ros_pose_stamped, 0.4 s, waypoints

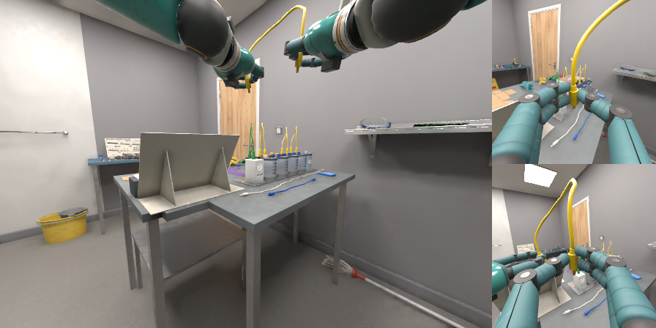R 618 -2 425, 90 39 22, 40 -92 -3, 7, tips 0 -14 144, 12 8 146, -12 11 145. L 676 137 405, 100 -3 2, -4 -100 4, 7, tips 0 12 145, 12 -11 146, -12 -12 147. Base. Camera 198 22 241, 96 24 -14, 24 -97 0
right_pose: {position: {x: 0.6180, y: -0.0022, z: 0.4253}, orientation: {x: -0.615, y: -0.119, z: -0.761, w: 0.169}}
right_gripper: {position: 0.0070}
right_thumb: {thumb_x: 0.0000, thumb_y: -0.0142, thumb_z: 0.1442}
right_index: {index_x: 0.0115, index_y: 0.0084, index_z: 0.1465}
right_middle: {middle_x: -0.0115, middle_y: 0.0113, middle_z: 0.1451}
left_pose: {position: {x: 0.6759, y: 0.1365, z: 0.4046}, orientation: {x: 0.700, y: 0.002, z: 0.714, w: 0.027}}
left_gripper: {position: 0.0067}
left_thumb: {thumb_x: 0.0000, thumb_y: 0.0122, thumb_z: 0.1445}
left_index: {index_x: 0.0115, index_y: -0.0114, index_z: 0.1463}
left_middle: {middle_x: -0.0115, middle_y: -0.0118, middle_z: 0.1465}
base: {forward: 0.0000, left: 0.0000, turn_left: 0.000}

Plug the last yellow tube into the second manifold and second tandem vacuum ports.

right_pose: {position: {x: 0.6182, y: -0.0015, z: 0.4254}, orientation: {x: -0.615, y: -0.118, z: -0.761, w: 0.168}}
right_gripper: {position: 0.0000}
right_thumb: {thumb_x: 0.0000, thumb_y: 0.0031, thumb_z: 0.1361}
right_index: {index_x: 0.0115, index_y: -0.0080, index_z: 0.1388}
right_middle: {middle_x: -0.0115, middle_y: -0.0002, middle_z: 0.1403}
left_pose: {position: {x: 0.6763, y: 0.1366, z: 0.4037}, orientation: {x: 0.701, y: -0.002, z: 0.713, w: 0.031}}
left_gripper: {position: 0.0000}
left_thumb: {thumb_x: 0.0000, thumb_y: -0.0146, thumb_z: 0.1288}
left_index: {index_x: 0.0115, index_y: 0.0096, index_z: 0.1357}
left_middle: {middle_x: -0.0115, middle_y: 0.0107, middle_z: 0.1353}
base: {forward: -0.0006, left: -0.0023, turn_left: 0.000}
